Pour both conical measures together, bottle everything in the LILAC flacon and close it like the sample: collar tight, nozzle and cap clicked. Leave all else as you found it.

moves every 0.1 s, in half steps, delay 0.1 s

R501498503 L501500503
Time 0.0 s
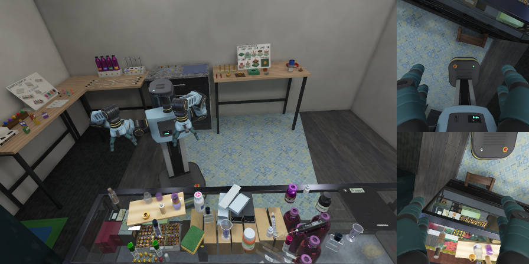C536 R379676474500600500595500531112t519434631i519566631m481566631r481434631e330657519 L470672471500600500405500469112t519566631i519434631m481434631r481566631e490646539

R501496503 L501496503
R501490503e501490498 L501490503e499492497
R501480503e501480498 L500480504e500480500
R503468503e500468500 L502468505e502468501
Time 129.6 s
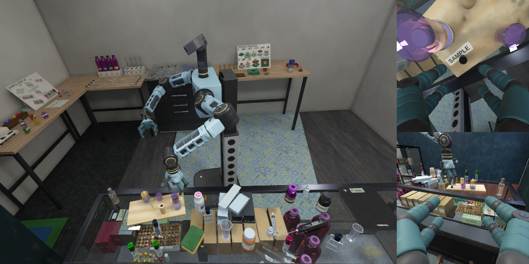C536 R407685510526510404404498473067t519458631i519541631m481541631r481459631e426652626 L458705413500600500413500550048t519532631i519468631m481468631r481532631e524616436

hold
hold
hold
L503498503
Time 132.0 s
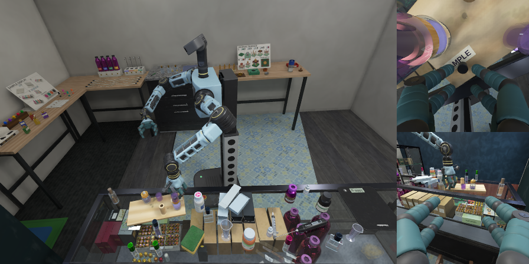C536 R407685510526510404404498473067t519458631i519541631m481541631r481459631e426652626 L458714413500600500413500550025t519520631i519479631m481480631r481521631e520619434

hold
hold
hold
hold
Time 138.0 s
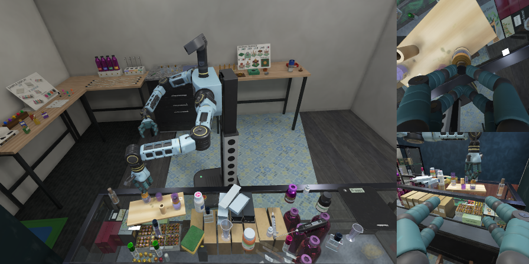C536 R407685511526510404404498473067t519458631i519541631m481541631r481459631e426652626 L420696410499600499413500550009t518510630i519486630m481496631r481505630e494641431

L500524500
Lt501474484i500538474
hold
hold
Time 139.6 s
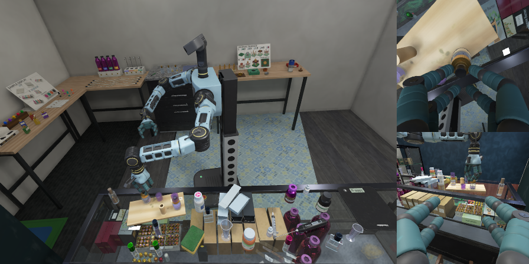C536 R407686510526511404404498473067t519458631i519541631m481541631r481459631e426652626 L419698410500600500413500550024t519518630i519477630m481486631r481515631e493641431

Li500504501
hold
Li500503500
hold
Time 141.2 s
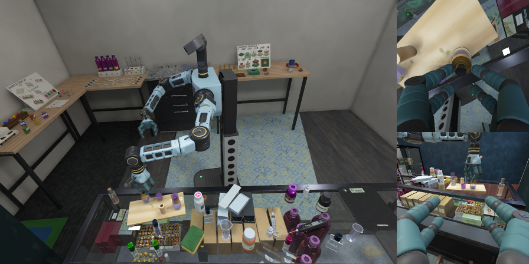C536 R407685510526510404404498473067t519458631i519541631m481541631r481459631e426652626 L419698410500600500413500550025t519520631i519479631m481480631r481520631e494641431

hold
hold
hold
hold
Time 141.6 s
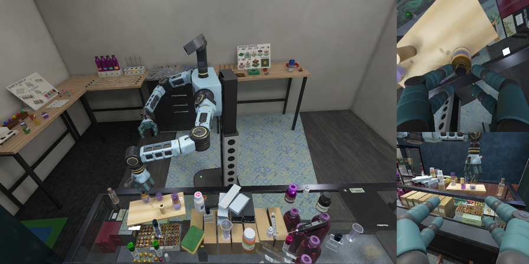C536 R407685510526510404404498473067t519458631i519541631m481541631r481459631e426652626 L419698410500600500414500550025t519520631i519479631m481480631r481520631e494641431

L503480503t500503501i500498500m500497500r500503501
L506460502500502500500
L520444499500514500500r500502500
L537440498500530500500t500501500r500501500
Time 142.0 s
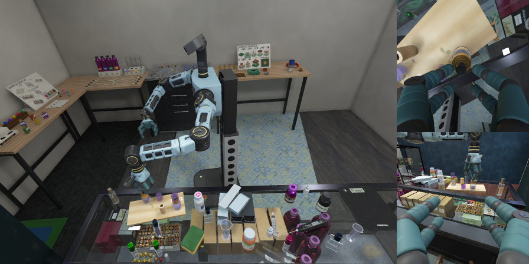C536 R407685510526510404404498473067t519458631i519541631m481541631r481459631e426652626 L419695410500600500414500550028t519522631i519478631m481478631r481522631e494640431

L560460496500554500500
L573490494500568500500
L566528496500562500500
L548554497500544500500
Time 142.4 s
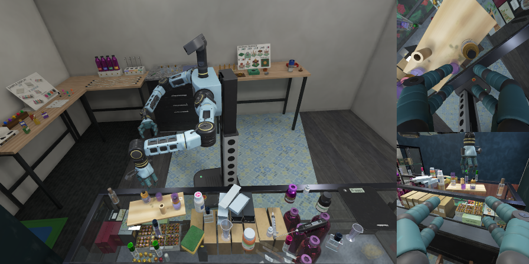C536 R407685510526510404404498473067t519458631i519541631m481541631r481459631e426652626 L428689409500600499431500572030t519523631i519477631m481477631r481523631e502633430

L526562499500524500500
L511552500
L504532500
hold
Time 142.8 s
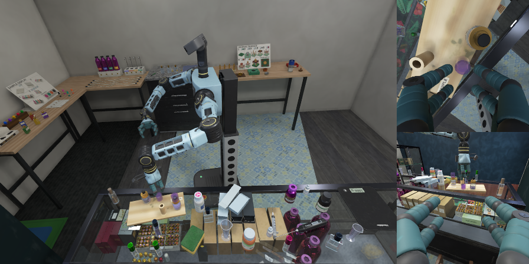C536 R407685510526510404404498473067t519458631i519541631m481541631r481459631e426652626 L434698409500600500447500585030t519523631i519477631m481477631r481523631e507629430

L503502503500500500500
hold
hold
hold
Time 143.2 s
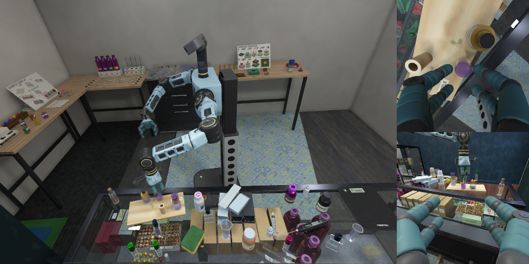C536 R407685510526510404404498473067t519458631i519541631m481541631r481459631e426652626 L434700409500600500447500585030t519523631i519477631m481477631r481523631e506630430

hold
hold
hold
L502510501
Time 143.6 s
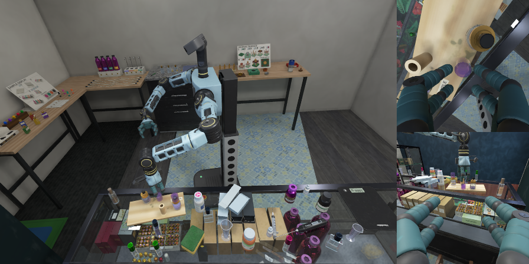C536 R407685510526510404404498473067t519458631i519541631m481541631r481459631e426652626 L434700408500600500447500585030t519523631i519477631m481477631r481523631e506630430

L501524503
L499542502
L499550502
L501546503
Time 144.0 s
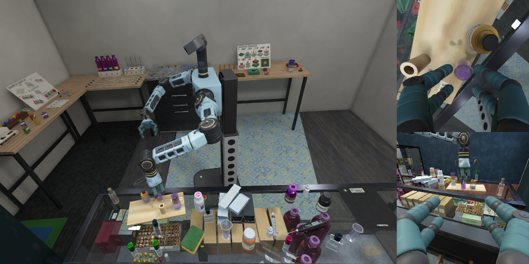C536 R407685510526510404404498473067t519458631i519541631m481541631r481459631e426652626 L434704408500600500447500585030t519523631i519477631m481477631r481523631e505631430

L503534503
L503518503
hold
hold
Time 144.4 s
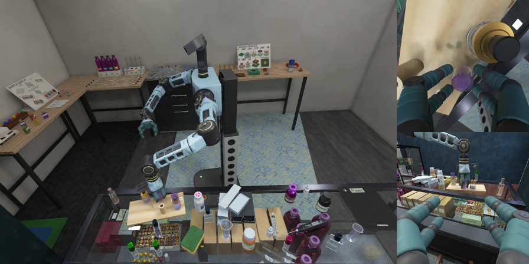C536 R407685510526511404404498473067t519458631i519541631m481541631r481459631e426652626 L434711408500600500447500585030t519523631i519477631m481477631r481523631e504633430

hold
hold
hold
hold
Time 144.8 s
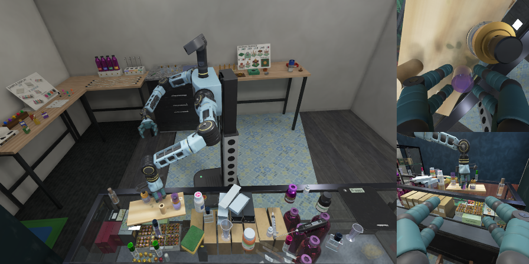C536 R407685510526510404404498473067t519458631i519541631m481541631r481459631e426652626 L434711408500600500447500585030t519523631i519477631m481477631r481523631e504633430

hold
hold
hold
hold
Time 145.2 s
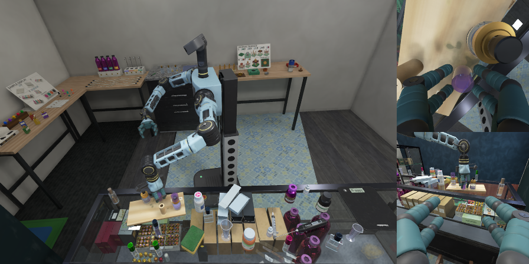C536 R407685510526510404404498473067t519458631i519541631m481541631r481459631e426652626 L434711408500600500447500585030t519523631i519477631m481477631r481523631e504633430

Lt500496500i500504500m500504500r500496500
Lt500494500i500506500m500506500r500494500
hold
Lt500494500i500506500m500506500r500494500
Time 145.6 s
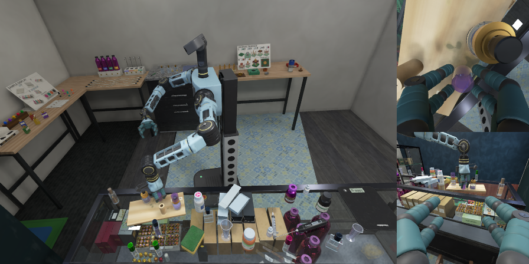C536 R407685510526510404404498473067t519458631i519541631m481541631r481459631e426652626 L434711408500600500447500585024t519520631i519480631m481479631r481520631e504633430

Lt500494500i500506500m500506500r500494500
Lt500494500i500506500m500506500r500494500
Lt500494500i500503500m500503500r500499500
Lt500494497i500510496m500510496r500490496
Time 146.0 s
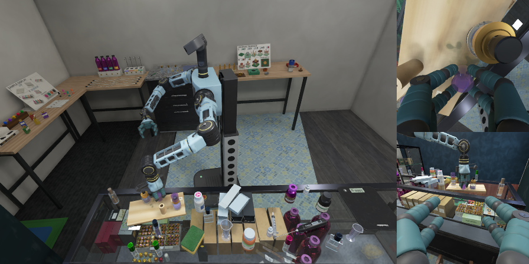C536 R407685510526510404404498473067t519458631i519541631m481541631r481459631e426652626 L434711408500600500447500585012t519514632i519485632m481485632r481515632e504633430

Lt500487493i500522489m500522489r500478489
Lt500485491i500527485m500527485r500473485
Lt500488494i500522489m500522489r500478489
L501482503
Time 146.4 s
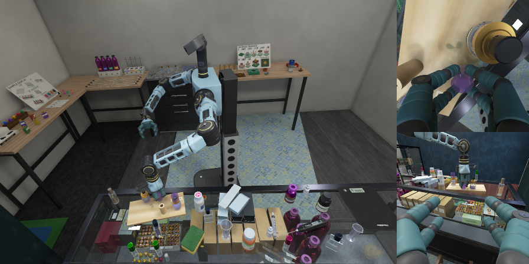C536 R407685510526510404404498473067t519458631i519541631m481541631r481459631e426652626 L434711408500600500447500585005t519510630i519488630m481488630r481512631e504633430

L501462503m500520490
L501430503
L501402503
L487382499t499489495i500522488m500521489r500477488
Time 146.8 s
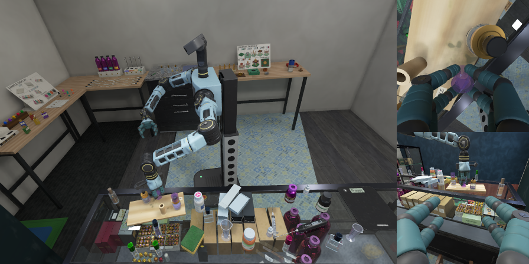C536 R407685510526510404404498473067t519458631i519541631m481541631r481459631e426652626 L433706408500600500447500585005t520510629i519489630m481488630r481512630e505631430

L468380498t499487494i500525486m500524487r500474486
L438412493t499485493i500528484m500527485r500472484
L416458489503500499500t499484492i500529483m500528484r500471483e401568506
L424502492e408556511
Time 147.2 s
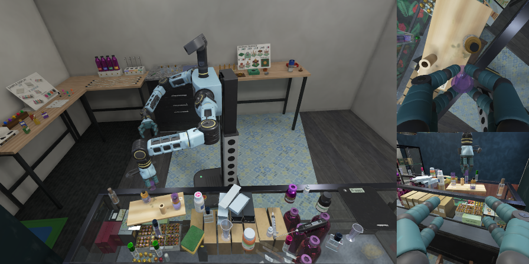C536 R407685510526510404404498473067t519458631i519541631m481541631r481459631e426652626 L428686408499600499447500585004t520509629i519489630m481489630r481512630e502633430

L448524497e437536512
L478522502
L495512502
hold
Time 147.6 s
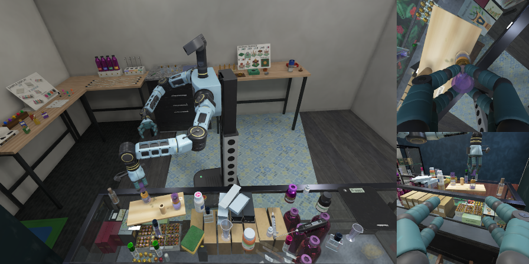C536 R406686510526511404404498473067t519458631i519541631m481541631r481459631e426652626 L418688406500600501447499585004t520509629i519490630m481489630r481512630e490641432

hold
L501500503
hold
hold
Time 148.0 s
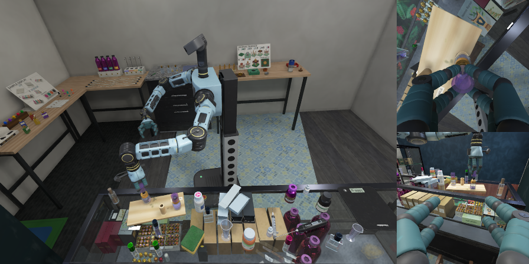C536 R407685510526510404404498473067t519458631i519541631m481541631r481459631e426652626 L417689406500600501447499585004t520509629i519490630m481489630r481512630e489641432

hold
Lt498484492i501528483m501527484r501471482
hold
hold
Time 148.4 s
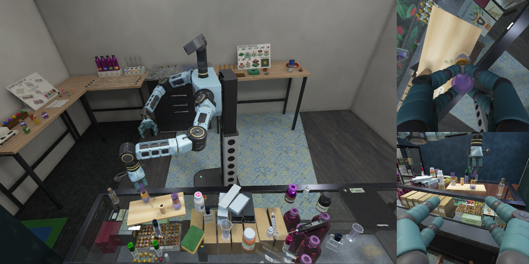C536 R407685510526510404404498473067t519458631i519541631m481541631r481459631e426652626 L418689406500600501447499585004t520509629i519490630m481489630r481512630e490641432

hold
hold
hold
hold
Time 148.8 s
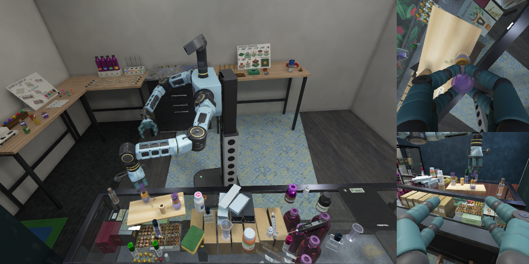C536 R407685510526510404404498473067t519458631i519541631m481541631r481459631e426652626 L417689406500600501447499585004t519509629i519490630m481489630r481511630e490641432

hold
hold
hold
L503502503497500501500i501528483m501527483r501471482
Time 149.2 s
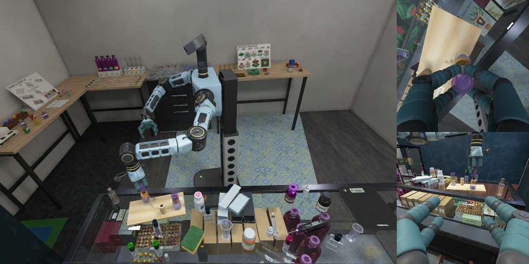C536 R407685510526510404404498473067t519458631i519541631m481541631r481459631e426652626 L417689406500600501447499585004t519509629i519490630m481489630r481511630e490641432

L503504503i501528483m501527483r501471482
L503504503i501528483m501527483r501471482
L504506501i501528483m501527483r501471482
L504508501t498485493i501528483m501527484r501471482
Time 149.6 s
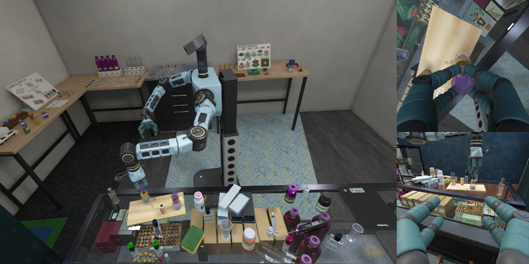C536 R407685510526510404404498473067t519458631i519541631m481541631r481459631e426652626 L417690406500600500447500585004t519509629i519490630m481489630r481511630e490641432

L502510501i501528483m501527484r501471482
L501512503i501528483m501527483r501471482
L501512503i501528483m501527483r501471482
L503512503i502528483m502527484r501471482
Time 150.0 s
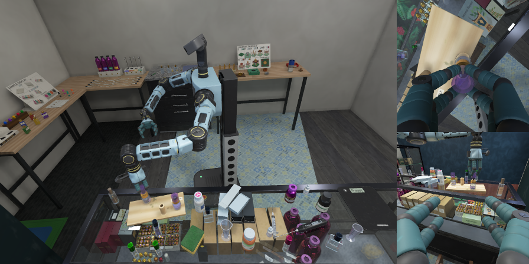C536 R407685510526510404404498473067t519458631i519541631m481541631r481459631e426652626 L417692406500600500447500585004t519510630i519490630m481489630r481511630e490641432

L503510503i502528483m502527484r502471482
L503510503i502528483m502527484r502471482
L503510503i502528483m502527483r502471482
L503512503i502528483m502527483r502471482
